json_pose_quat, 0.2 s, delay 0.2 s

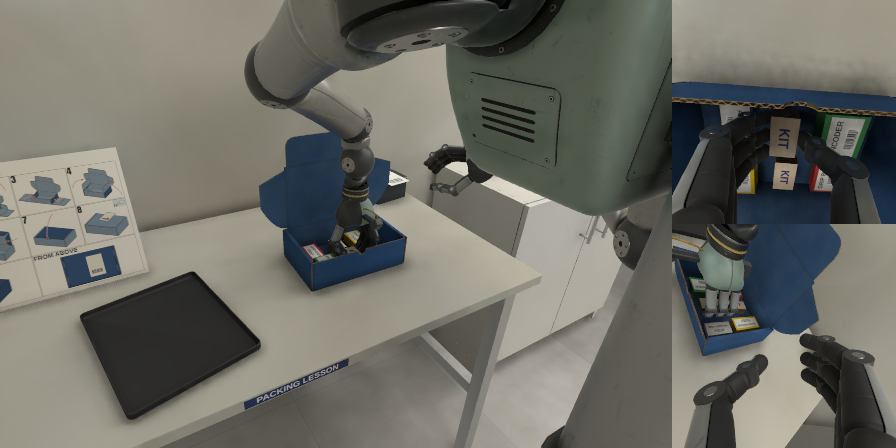R 504 -227 205, 73 50 -47, 67 -40 62, 37, tips 0 -28 145, 23 26 147, 0 26 147, -23 27 146. L 520 -9 39, -1 0 -100, 2 100 0, 25, tips 0 22 144, 23 -21 147, 0 -21 147, -23 -21 147. Base. Camera -189 439 577, 76 -43 -48, -48 -88 2
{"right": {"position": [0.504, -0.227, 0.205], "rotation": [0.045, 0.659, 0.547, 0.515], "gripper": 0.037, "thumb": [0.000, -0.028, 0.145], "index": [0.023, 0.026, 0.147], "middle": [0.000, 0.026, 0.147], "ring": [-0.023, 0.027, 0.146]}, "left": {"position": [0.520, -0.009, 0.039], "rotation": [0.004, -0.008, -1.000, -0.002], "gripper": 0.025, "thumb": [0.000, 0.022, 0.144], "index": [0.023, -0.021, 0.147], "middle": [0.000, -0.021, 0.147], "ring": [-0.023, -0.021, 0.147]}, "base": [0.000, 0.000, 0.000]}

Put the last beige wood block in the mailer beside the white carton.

{"right": {"position": [0.503, -0.228, 0.205], "rotation": [0.045, 0.658, 0.547, 0.515], "index": [0.023, 0.027, 0.147]}, "left": {"position": [0.520, -0.009, 0.030], "rotation": [0.001, -0.009, -1.000, -0.001], "gripper": 0.027, "thumb": [0.000, 0.023, 0.144], "index": [0.023, -0.022, 0.147], "middle": [0.000, -0.022, 0.147], "ring": [-0.023, -0.022, 0.147]}}
